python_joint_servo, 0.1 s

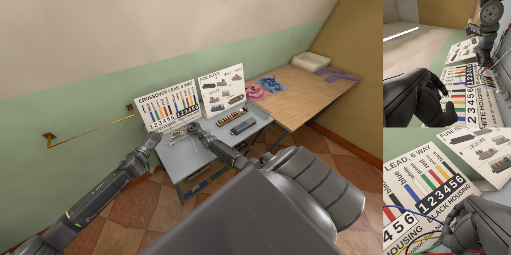R joints 5 27 -13 68 44 9 66, 582 -327 59, 77 58 -27, 60 -80 1, 0, tips 15 34 90, 16 44 92, 6 37 58, -8 35 51, -18 34 47. L joints 42 21 -76 95 -17 -21 27, 524 -106 173, 72 -29 -63, -9 86 -50, 6, tips 15 -26 90, 15 -53 92, 5 -37 62, -8 -34 56, -18 -33 49. Torso joints 834. Base. Head -34 50. Camera 115 -43 700, 53 -36 -77, -56 -83 0
right.servo_j([0.083, 0.471, -0.227, 1.188, 0.772, 0.149, 1.150])
right.gripper.move(0.000)
right.move_thumb(0.015, 0.034, 0.090)
right.move_index(0.016, 0.044, 0.092)
right.move_middle(0.006, 0.037, 0.058)
right.move_ring(-0.008, 0.035, 0.051)
right.move_little(-0.018, 0.034, 0.047)
left.servo_j([0.725, 0.374, -1.322, 1.656, -0.299, -0.361, 0.474])
left.gripper.move(0.006)
left.move_thumb(0.015, -0.026, 0.090)
left.move_index(0.015, -0.053, 0.092)
left.move_middle(0.005, -0.037, 0.062)
left.move_ring(-0.008, -0.034, 0.056)
left.move_little(-0.018, -0.033, 0.049)
torso.move(0.834)
base.move(0.000, 0.000, 0.000)
head.move(-0.594, 0.873)

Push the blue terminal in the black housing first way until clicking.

right.servo_j([0.077, 0.467, -0.213, 1.203, 0.772, 0.130, 1.142])
right.move_thumb(0.016, 0.039, 0.088)
right.move_index(0.017, 0.040, 0.090)
right.move_middle(0.006, 0.037, 0.057)
right.move_little(-0.018, 0.034, 0.046)
left.servo_j([0.727, 0.373, -1.324, 1.655, -0.297, -0.362, 0.474])
left.gripper.move(0.007)
left.move_thumb(0.015, -0.026, 0.091)
left.move_little(-0.018, -0.034, 0.049)
head.move(-0.592, 0.873)
